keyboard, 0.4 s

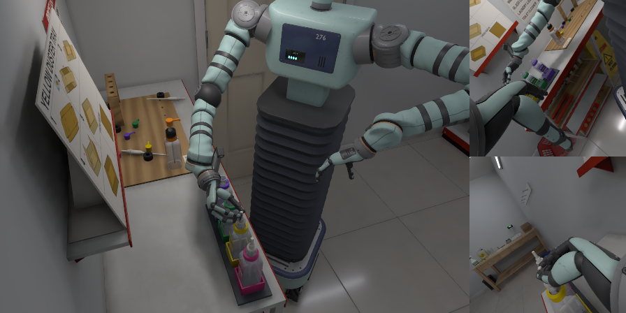R 20 681 570, 87 24 -44, -46 3 -89, 4, tips 13 27 104, 18 44 105, 3 45 105. L 304 697 727, 0 100 0, 100 0 4, 81, tips 13 10 103, 18 -89 104, 3 -90 105. Base. Camera 879, 1 65 76, 100 -1 0

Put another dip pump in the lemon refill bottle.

R> a1 w1 z7 thumb 0 -6 1 index 0 7 1 middle 0 6 1
